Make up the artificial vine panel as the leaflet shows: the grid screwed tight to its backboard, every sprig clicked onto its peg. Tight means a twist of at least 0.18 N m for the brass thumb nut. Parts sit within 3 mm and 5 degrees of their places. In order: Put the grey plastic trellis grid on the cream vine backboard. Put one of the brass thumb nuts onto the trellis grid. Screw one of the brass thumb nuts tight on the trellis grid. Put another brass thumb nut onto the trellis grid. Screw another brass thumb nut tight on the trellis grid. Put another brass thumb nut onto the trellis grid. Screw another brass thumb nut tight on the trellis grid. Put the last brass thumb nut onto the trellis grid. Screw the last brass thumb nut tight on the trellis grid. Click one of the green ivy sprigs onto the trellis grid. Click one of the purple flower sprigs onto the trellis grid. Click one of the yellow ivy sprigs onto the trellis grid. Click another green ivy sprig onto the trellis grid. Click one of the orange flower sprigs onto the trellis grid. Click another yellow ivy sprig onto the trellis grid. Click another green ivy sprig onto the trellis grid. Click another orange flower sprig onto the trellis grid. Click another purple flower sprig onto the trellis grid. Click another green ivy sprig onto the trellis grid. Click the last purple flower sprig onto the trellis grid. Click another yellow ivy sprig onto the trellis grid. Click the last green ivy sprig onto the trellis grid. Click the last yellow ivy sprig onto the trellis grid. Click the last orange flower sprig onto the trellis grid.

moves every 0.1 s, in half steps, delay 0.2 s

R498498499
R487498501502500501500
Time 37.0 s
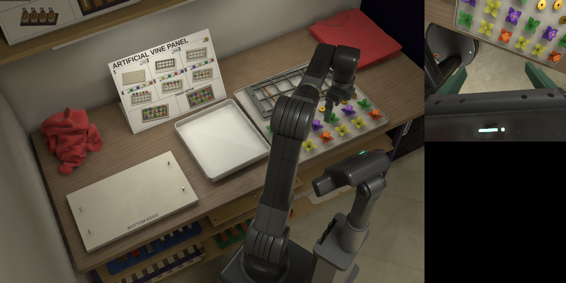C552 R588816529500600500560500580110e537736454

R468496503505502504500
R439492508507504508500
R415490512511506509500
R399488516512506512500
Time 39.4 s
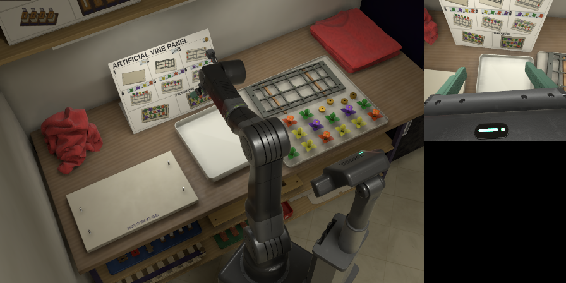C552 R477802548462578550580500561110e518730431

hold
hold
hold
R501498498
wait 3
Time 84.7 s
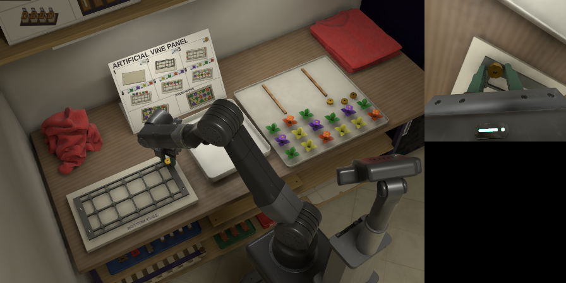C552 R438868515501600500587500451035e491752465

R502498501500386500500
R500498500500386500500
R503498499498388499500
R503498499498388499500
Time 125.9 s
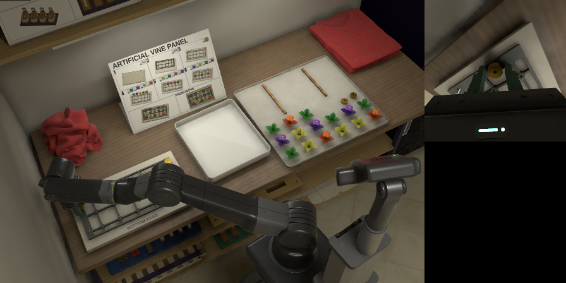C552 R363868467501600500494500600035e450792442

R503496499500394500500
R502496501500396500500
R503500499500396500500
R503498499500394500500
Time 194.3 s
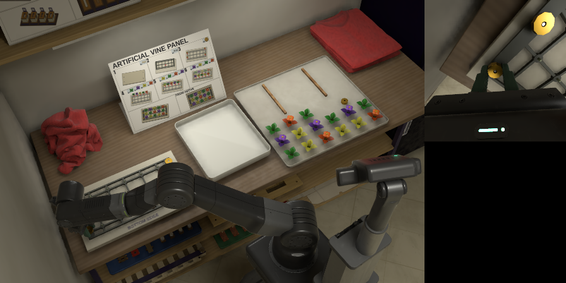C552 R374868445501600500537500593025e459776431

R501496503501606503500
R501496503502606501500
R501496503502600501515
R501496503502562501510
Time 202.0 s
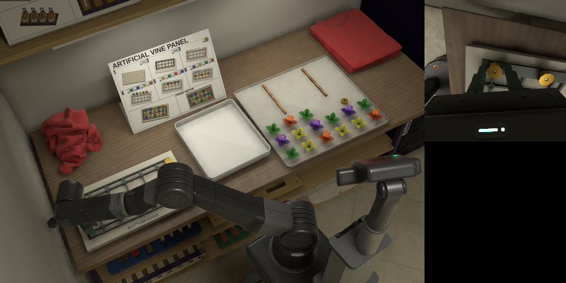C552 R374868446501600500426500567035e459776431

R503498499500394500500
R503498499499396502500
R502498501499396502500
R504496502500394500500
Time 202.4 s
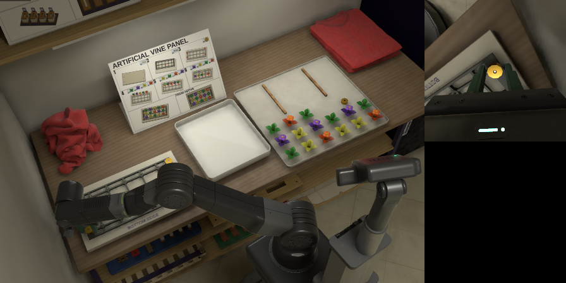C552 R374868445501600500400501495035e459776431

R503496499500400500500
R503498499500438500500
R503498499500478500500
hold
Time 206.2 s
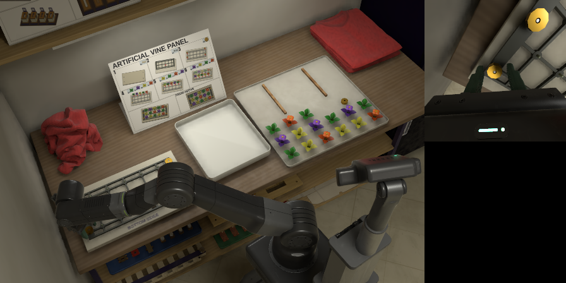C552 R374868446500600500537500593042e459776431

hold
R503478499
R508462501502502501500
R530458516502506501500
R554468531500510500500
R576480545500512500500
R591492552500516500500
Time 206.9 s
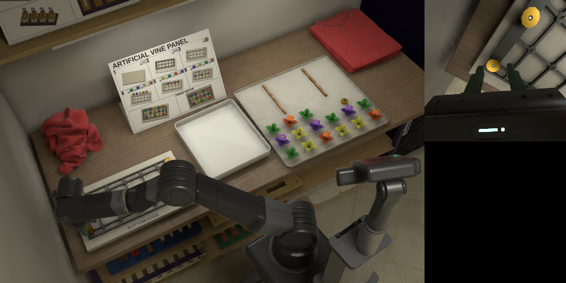C552 R376862447500600501539499592042e463771431

R598496555500518500500
R597496557500516500500
R595498556500516500500
R595498556501516498500
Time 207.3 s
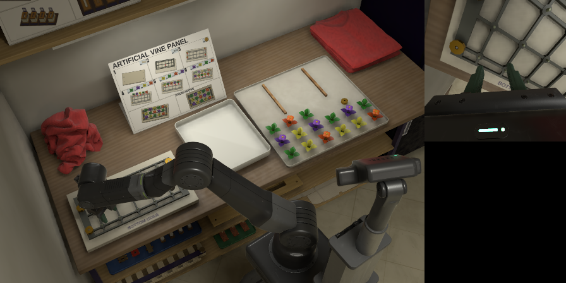C552 R394860458500600500549500587042e474759436

R598498555501518498500
R598498555500518500500
R595498556500516500500
R595498556500516500500
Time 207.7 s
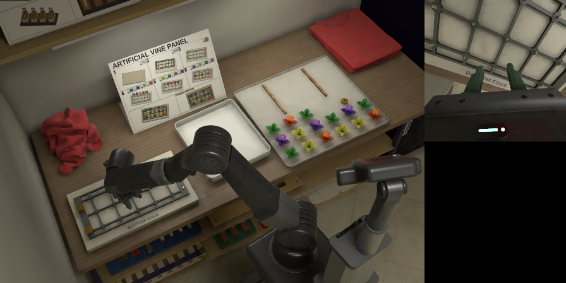C552 R414860470500600500559500580042e487749442

R596498554501516498500
R596498554501516498500
R595498556500516500500
R597498557500518500500
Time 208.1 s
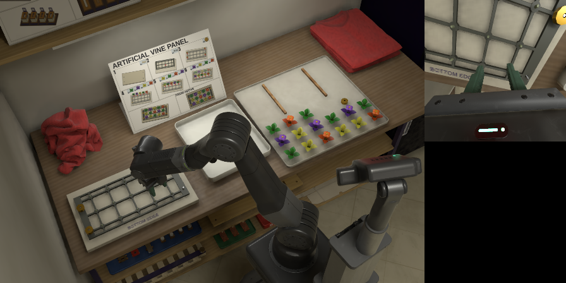C552 R435859482500600500569500573042e498743446

R597498557501518498500
R595498556501516498500
R595498556501516498500
R596498554500518500500
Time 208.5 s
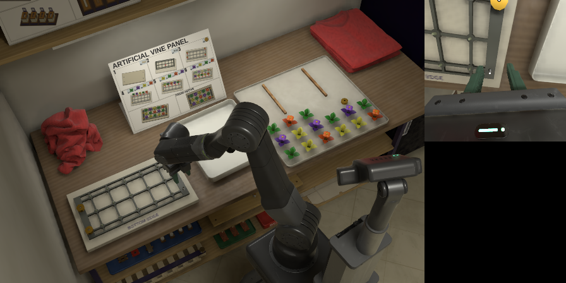C552 R455859494500600500578500563042e509739451

R596498554502516501500
R595498556503516499500
R595498556501516498500
R595500556501518498500
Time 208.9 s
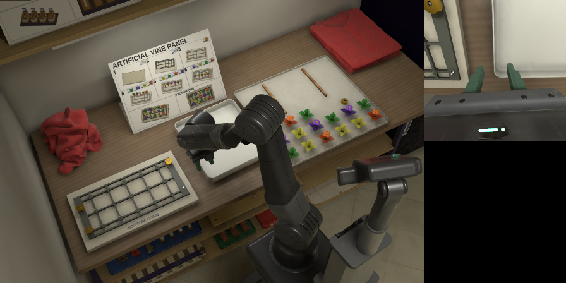C552 R475859506499600500585501553042e518736454

R595500556501518498500
R594498558501516498500
R594498558501516498500
R595500556501516498500
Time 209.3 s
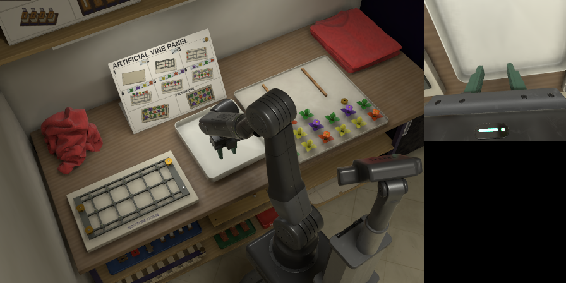C552 R496859518500600500591500542042e525736459

R593500555501516498500
R593498557500518500500
R594498558502518501500
R595500556501516498500
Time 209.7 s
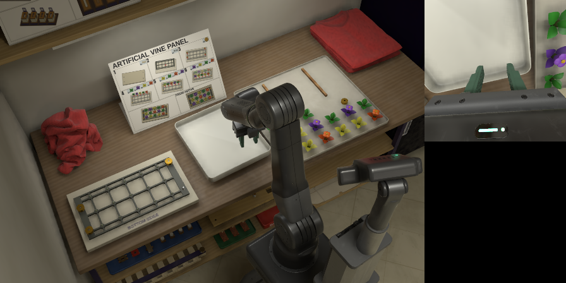C552 R516859530500600500595500531042e531736465

R595500556501516498500
R594498558501516498500
R595498556501516498500
R593498555501518498500
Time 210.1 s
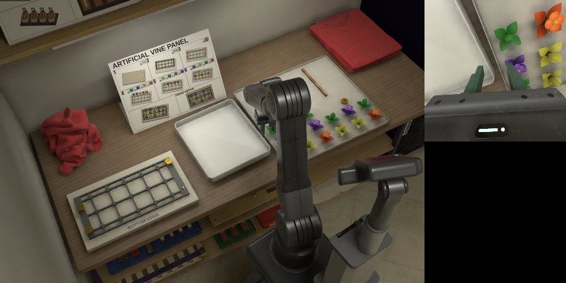C552 R536859542499600500598501518042e537739473

R593498555501518498500
R593498555501516498500
R593500555501516498500
R593500555501518498500
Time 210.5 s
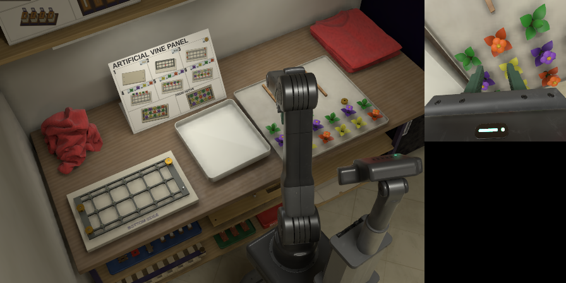C552 R557859555500600500600500505042e545743483

R592498555501518498500
R592498555502516501500
R592498553502516501500
R594498554501516498500
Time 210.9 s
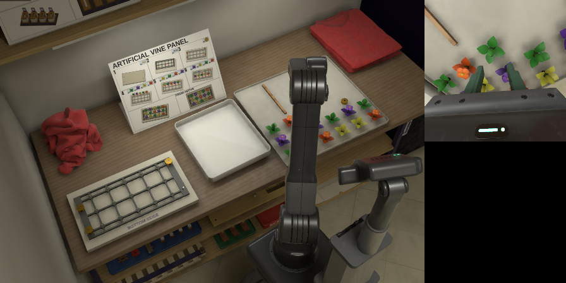C552 R577859567500600500600500493042e554749493

R593498555501516498500
R592498555501516498500
R587498550501516498500
R577498544500514500500
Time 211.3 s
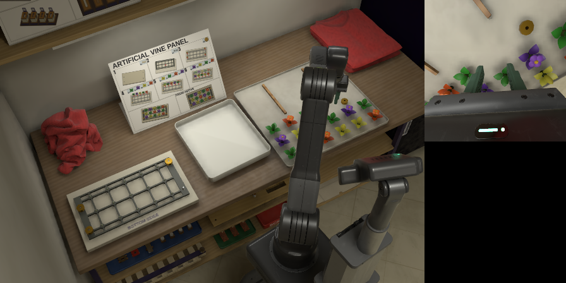C552 R597859579500600500598500481042e564758503

R555502529502510501500
R530506516503506499500
R511504505
hold
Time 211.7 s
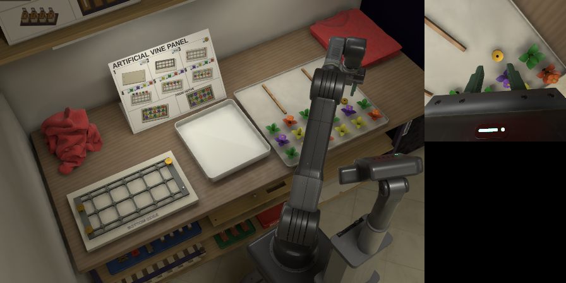C552 R613859589499600500596500471042e573769512

hold
R499498497500500500500
hold
R499502497
R499518497
R496536498
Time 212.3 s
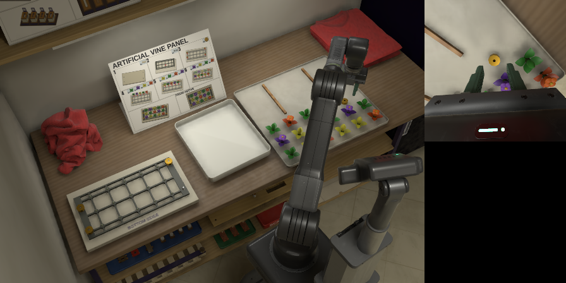C552 R615860590500600500595500470042e573770512

R496548498
R497548497
R497540497
R497528497
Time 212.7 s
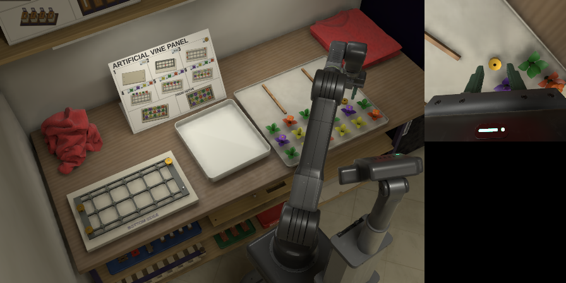C552 R615866590500600500595500470042e574773514

R499516497
hold
hold
R499496497500500500477
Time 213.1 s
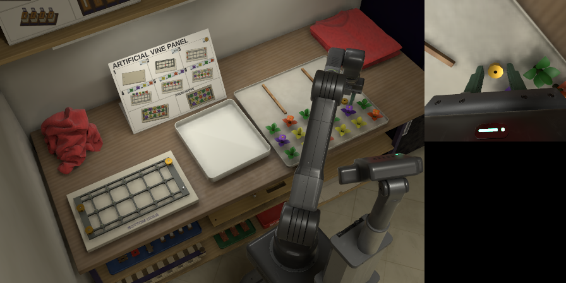C552 R614874590500600500595500470042e574775516

hold
hold
hold
hold
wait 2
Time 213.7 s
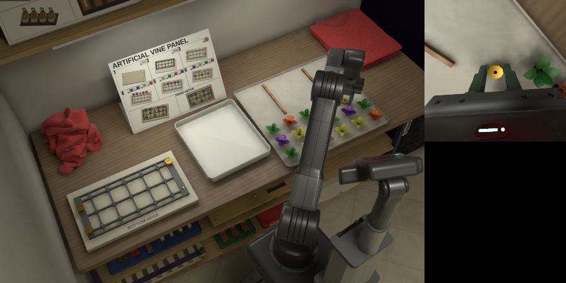C552 R614874590500600500595500470025e574775516

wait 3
R498498495
hold
R497498497
hold
hold
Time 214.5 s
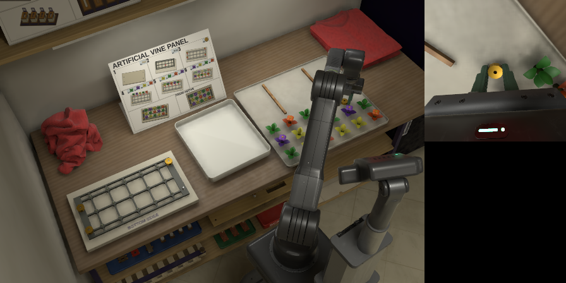C552 R614874589500600500595500470025e574775516

R499478497
R497458497
R487438490500492500500
R472432479500482500500
R445442462500466500500
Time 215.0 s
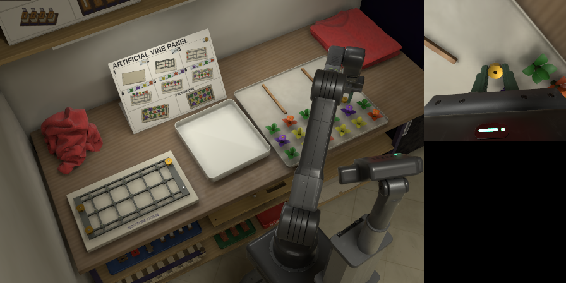C552 R614870589500600500595500470025e573773515

R423464447500452500500
R409484439500446500500
R405492437500444500500
R405496437500442500500
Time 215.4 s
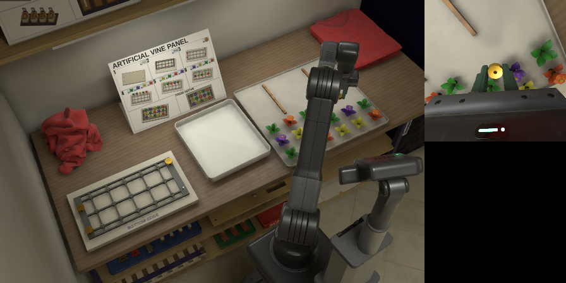C552 R603859582500600500600500493025e567761506

R405496437500442500500
R405496437499442502500
R405496437499442502500
R407496438500442500500
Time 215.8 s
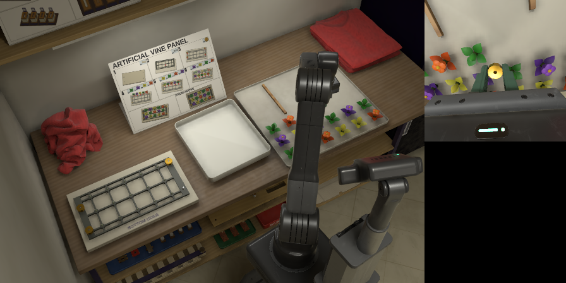C552 R583858569501600501594499535025e556750495

R405496437500442500500
R405496437500442500500
R405496437500442500500
R405498437499444502500
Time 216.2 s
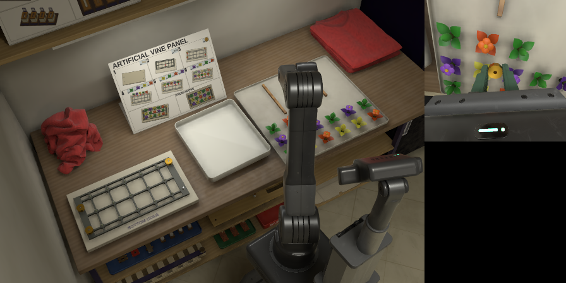C552 R562858556500600501570499572025e547743484

R407498438497444501500
R407496438500442500500
R405496437500442500500
R405496437499442502500
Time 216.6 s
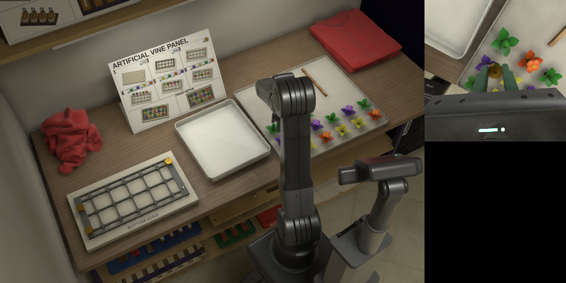C552 R542858543500600500533500594025e540738473

R405498437499442502500
R407498438499442502500
R407498438500442500500
R405496439500442500500
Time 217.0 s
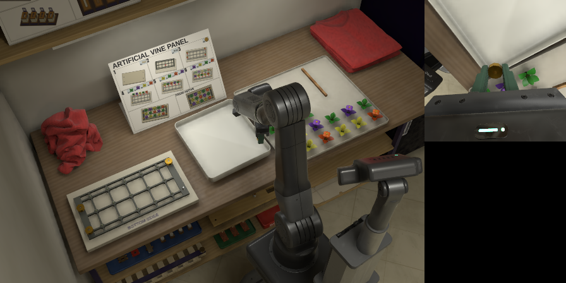C552 R522857530500600501490500600025e534735463

R405496439499444502500
R406496440499444502500
R406498440499442502500
R405498439497442501500
